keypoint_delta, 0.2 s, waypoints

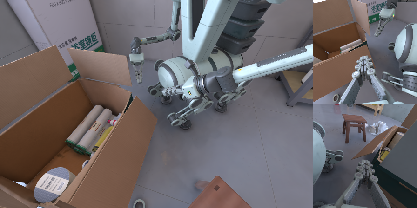R -111 486 667, 12 55 -83, -99 -1 -14, 0. L 35 392 451, -69 57 45, 55 0 83, 0. Camera 848, -2 72 70, 100 2 0

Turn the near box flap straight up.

R501503498505500501496500499 L502499497500501501500501501
